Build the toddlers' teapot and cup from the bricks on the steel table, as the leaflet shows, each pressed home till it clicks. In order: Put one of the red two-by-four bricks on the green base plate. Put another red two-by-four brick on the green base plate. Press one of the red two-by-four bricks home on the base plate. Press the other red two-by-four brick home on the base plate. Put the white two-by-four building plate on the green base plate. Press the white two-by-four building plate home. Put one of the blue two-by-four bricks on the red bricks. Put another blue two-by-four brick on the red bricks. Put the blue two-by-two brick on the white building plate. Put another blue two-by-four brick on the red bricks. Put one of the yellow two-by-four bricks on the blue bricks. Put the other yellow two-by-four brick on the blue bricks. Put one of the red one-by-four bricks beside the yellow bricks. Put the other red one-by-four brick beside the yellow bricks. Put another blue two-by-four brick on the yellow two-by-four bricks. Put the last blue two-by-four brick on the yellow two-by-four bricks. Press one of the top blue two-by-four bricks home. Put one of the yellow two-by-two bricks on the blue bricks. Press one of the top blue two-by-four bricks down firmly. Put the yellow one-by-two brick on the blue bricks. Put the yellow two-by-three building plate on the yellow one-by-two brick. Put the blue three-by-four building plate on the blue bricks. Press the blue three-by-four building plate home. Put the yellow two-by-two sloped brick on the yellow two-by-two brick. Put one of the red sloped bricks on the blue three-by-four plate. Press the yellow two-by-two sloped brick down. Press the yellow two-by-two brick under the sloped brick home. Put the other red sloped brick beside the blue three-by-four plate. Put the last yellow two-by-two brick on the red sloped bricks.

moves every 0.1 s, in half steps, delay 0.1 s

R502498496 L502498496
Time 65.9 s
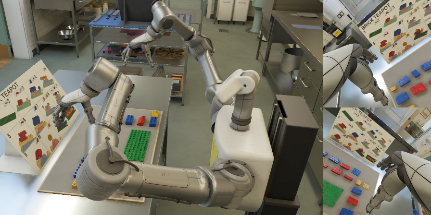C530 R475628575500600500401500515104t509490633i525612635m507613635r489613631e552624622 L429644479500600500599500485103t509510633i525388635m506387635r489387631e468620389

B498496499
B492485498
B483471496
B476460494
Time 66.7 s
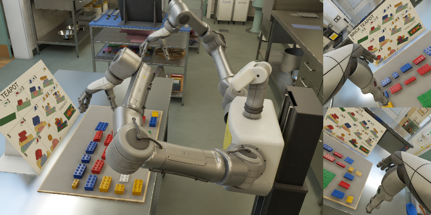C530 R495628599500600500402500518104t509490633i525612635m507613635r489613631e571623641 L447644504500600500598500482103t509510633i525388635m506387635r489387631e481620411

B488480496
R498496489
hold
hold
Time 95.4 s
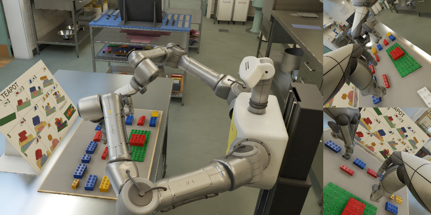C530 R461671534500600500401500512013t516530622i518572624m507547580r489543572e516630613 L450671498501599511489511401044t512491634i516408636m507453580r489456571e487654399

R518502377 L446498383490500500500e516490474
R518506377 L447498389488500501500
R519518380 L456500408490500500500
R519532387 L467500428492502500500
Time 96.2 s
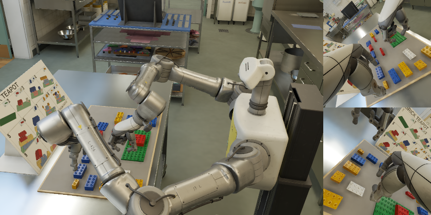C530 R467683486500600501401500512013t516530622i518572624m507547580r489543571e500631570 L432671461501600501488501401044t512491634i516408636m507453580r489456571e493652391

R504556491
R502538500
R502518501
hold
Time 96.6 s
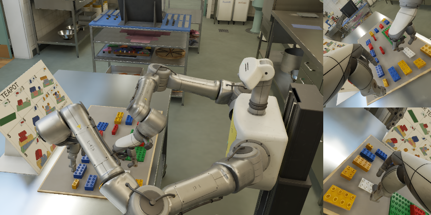C530 R468696482500600500401500512013t516530622i518572624m507547580r489543571e498639566 L432671461500600500488500401044t512491634i516408636m507453580r489456571e493651391

hold
R502498501
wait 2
R503498503 L505498503
R503498505 L505498505
hold
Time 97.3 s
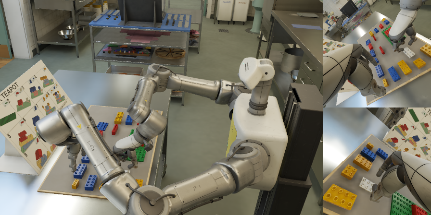C530 R468697482500600500401500511013t516530622i518572624m507547580r489543571e498639566 L432671461500600500488500401044t512491634i516408636m507453580r489456571e493652391

hold
hold
R502520501
R504540501
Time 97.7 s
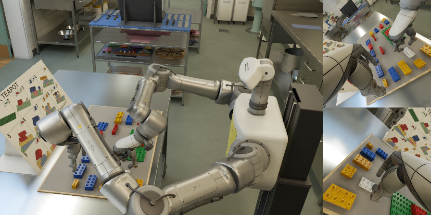C530 R468697482500600500401500512013t516530622i518572624m507547580r489543571e498639566 L432671461500600500488500401044t512491634i516408636m507453580r489456571e493652391

R505546503500502500500
R502534501
R502522501
R502510501
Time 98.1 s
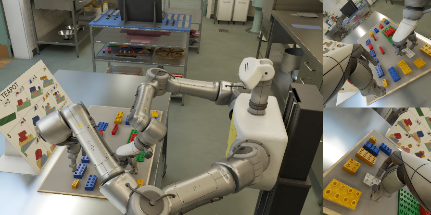C530 R468706482500600500401500512013t516530622i518572624m507547580r489543571e498644566 L432671461500600500488500401044t512491634i516408636m507453580r489456571e493652391

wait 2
R502498501
hold
Rt500501500i500498500
Rt500504500i500495500
Rt501504500
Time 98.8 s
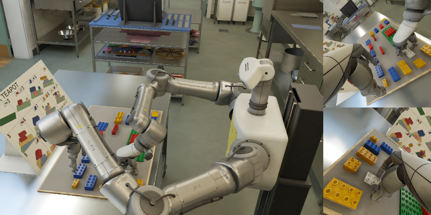C530 R468707482500600500401500512012t516530622i518571624m507547580r489543571e497645566 L432671461500600500488500401044t512491634i516408636m507453580r489456571e493652391

Rt501504500i500499500
Rt500501500
Rt500503499i501495498m500500499r500500499
Rt500506498i501491497m500500497r500500497
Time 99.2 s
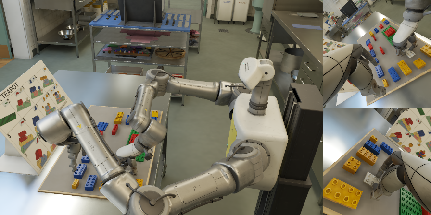C530 R468707482500600500401500512008t517534622i518569624m507547580r489543571e497645566 L432671461500600500488500401044t512491634i516408636m507453580r489456571e493652391

Rt500506498i501492497m500500496r500500497
Rt500505499m500500496r500500497
Rt500503499i500497499m500500497r500500497
R502496501500502500500m500500497r500500497
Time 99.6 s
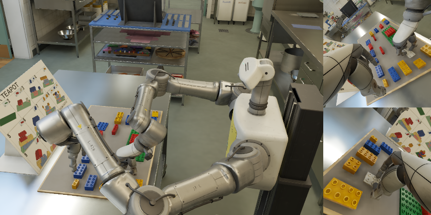C530 R468707482500600500401500512005t517534622i518566623m507547576r489544568e497645566 L432671461500600500488500401044t512491634i516408636m507453580r489456571e493652391

R503484505500520500500t500503499m500500497r500500497
R505470513500542500500t500504499i501496499m500500497r500501497
R507470521500554500500t500504499m500501497
R509478531502556500500t500505499i501495498r500501498e505468470
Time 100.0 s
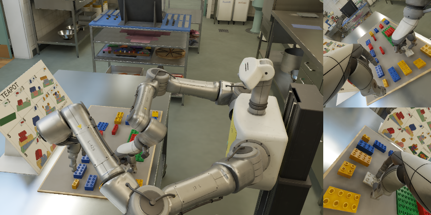C530 R468703484500600500405500531005t517535622i519566624m507547572r489544564e498643563 L432671461500600500488500401044t512491634i516408636m507453580r489456571e493652391

R511488538502558500500t500506498i501494497m500501498r500501498e510450473
R510492541502558501500t500507498i501493497m500501498e513446474
R510494541502558501500t500508497i501492496m500501498r500501498e511458477
R510496541502558500500t501509497i502491496e511462479
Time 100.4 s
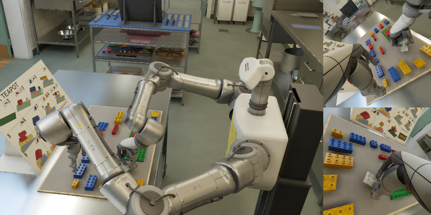C530 R470701491500600500426500567006t517535622i518565624m507548569r489545561e499634558 L432671461500600500488500401044t512491634i516408636m507453580r489456571e493652391

R512498540500558498500t501509497e512464481
R510498541500558500500t501510497i502490496r500501500e512466483
R510498541502558500500t501510497e512468481
R510498543501558498500e511472485
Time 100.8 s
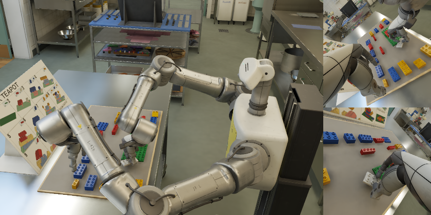C530 R471701500499600500459500591006t517535622i519565624m507549568r489546560e502626555 L432671461500600500488500401044t512491634i516408636m507453580r489456571e493652391

R510496541500558498500e510474489 L502498501
R510498541500558500500e510476491
R509506537500554500500e504488493
R507512529500546500500e496508499
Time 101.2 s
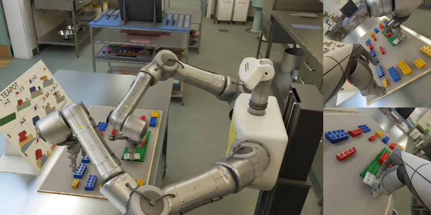C530 R473701508499600500499500600006t517535622i519565624m507549568r489547560e505619553 L432671461500600500488500401044t512491634i516408636m507453580r489456571e493652391

R504508518500528500500
hold
hold
hold
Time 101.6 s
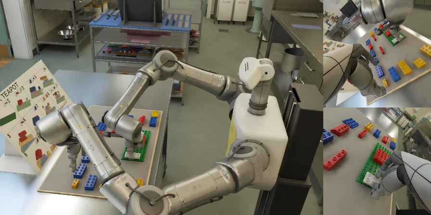C530 R473703510499600500516500599006t517535622i519565624m507549568r489547560e504619554 L432671461500600500488500401044t512491634i516408636m507453580r489456571e493652391

R504500501503500495500
R502502501504502493500e500506482
R502504501e503498479
R502502501e505494485
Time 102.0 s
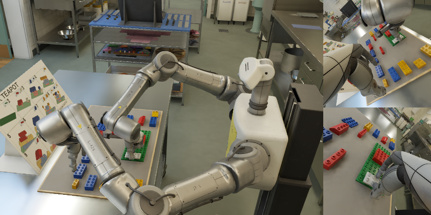C530 R474703510503600502517498599006t517535622i519565624m507549568r489547560e504620553 L432671461500600500488500401044t512491634i516408636m507453580r489456571e493652391

R502502501e502498491
R502504501
hold
hold
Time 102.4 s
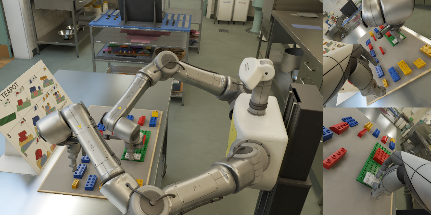C530 R474704510503600502517497599006t517535622i519565624m507549568r489547560e505618551 L432671461500600500488500401044t512491634i516408636m507453580r489456571e493652391

R502500501t501507498i501492496
R502498501t500502500i500497499
R502496501t500499500i500501500
R504492501
R504484501t500499500i500502500
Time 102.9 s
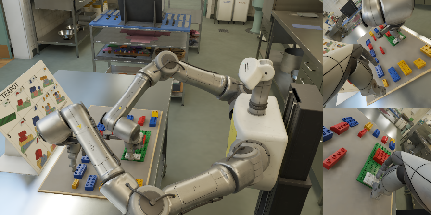C530 R474704510503600502517497599007t517534622i519566624m507549568r489547560e505618551 L432671461500600500488500401044t512491634i516408636m507453580r489456571e493652391

R503476505504500499500t500498500i500503500m500500501r500499501
R502472528516500498500t499497500i499504500m500499506r500498505e513476478
R502472553530500497500r500499506e517472469
R503472567538498495500m499500506r500499506e514480472
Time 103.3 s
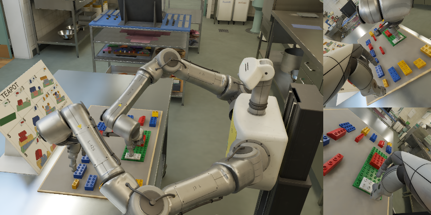C530 R474699514504599510517490598010t517532622i518570624m507548572r489545564e507615549 L432671461500600500488500401044t512491634i516408636m507453580r489456571e493652391

R505474565536498496500m499499506r500499505
R504484542524500498500m500499505r500498504
Rm500500502r500499503
Rm500500502
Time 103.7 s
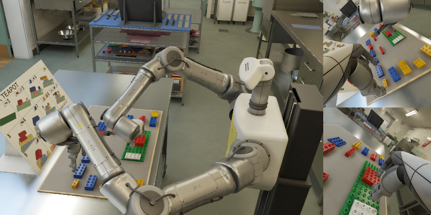C530 R474695526506595530516470594011t516531622i518571624m507547579r489543570e509611546 L432671461500600500488500401044t512491634i516408636m507453580r489456571e493652391

R502498501
hold
Rt499497503i499504504
Rt497486510i498518511
Rt494471512i498531511
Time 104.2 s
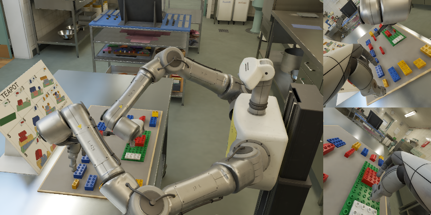C530 R474695526506595530516469594013t516530623i517572625m507547580r489543571e509611546 L432671461500600500488500401044t512491634i516408636m507453580r489456571e493652391

Rt494467507i500533504
Rt496474500
hold
Ri500502499
